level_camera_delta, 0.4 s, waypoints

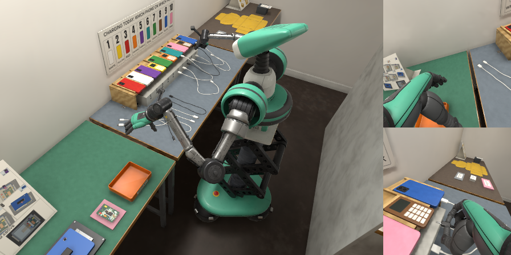R 94 898 1713, -39 90 19, 44 0 90, 1, tips 17 35 106, 19 57 108, 7 45 63, -10 43 56, -22 42 51. L -175 811 769, 1 98 18, 100 0 -4, 96, tips 15 12 123, 21 -106 124, 4 -106 125, -13 -107 122, -28 -104 102. Base. Camera 1014, 5 72 70, 100 -6 0

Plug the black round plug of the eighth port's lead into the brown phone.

R494502502501500500500t503516490i503484490m500500500r500500500l501500501 L500500500 B500499500
